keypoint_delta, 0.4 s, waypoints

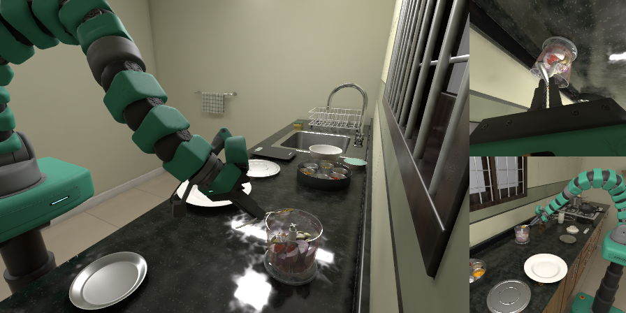R 43 267 408, 72 69 2, -48 48 74, 6. Camera 417, 0 34 94, 100 1 0

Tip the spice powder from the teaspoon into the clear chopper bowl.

R492508522512477469519480451
